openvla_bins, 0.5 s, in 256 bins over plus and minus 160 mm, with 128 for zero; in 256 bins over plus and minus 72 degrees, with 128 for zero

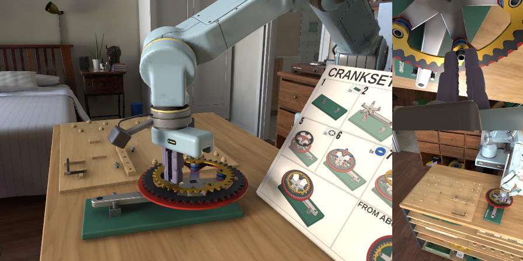R -42 75 572, 0 96 29, 75 19 -63, 8. Base. Camera 1156, 1 -96 -29

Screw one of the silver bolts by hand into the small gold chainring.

129 128 129 128 148 135 19 128 128 128
